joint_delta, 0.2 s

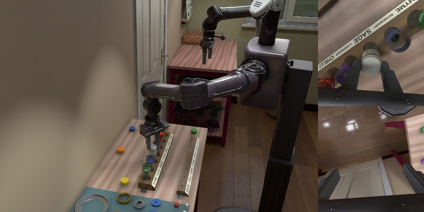R joints 162 56 -146 117 -84 34 135, 400 -320 364, 0 0 -100, 0 100 0, 110. L joints 95 63 -111 100 -74 0 97, 454 336 125, -1 0 -100, 49 87 -1, 34. Torso joints 866. Base. Camera -45 1392 912, 36 -82 -44, -91 -41 1

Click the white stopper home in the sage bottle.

R503502501504498501502500 L497502498503510489501466 B500500500
